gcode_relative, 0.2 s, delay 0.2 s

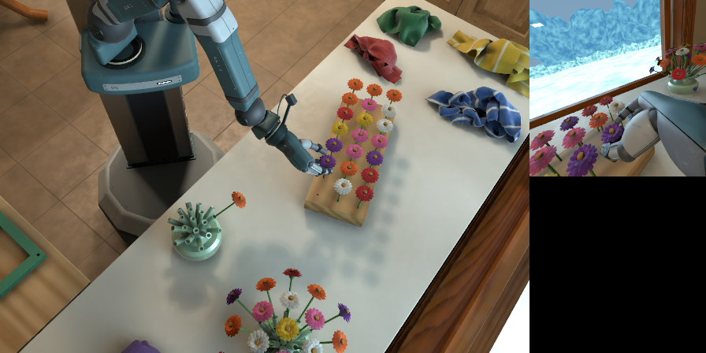R 445 490 140, -2 82 -57, 100 2 0, 27, tips 15 16 124, 15 74 126, 7 43 74. Base. Camera 1047 192 1177, -49 11 -87, 18 98 3

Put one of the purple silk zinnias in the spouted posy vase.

G91 G1 X0.2 Y0.2 Z25.4 A0.0 B0.0 C0.0 S10.2
M100 (middle) 0.0 0.1 -2.4
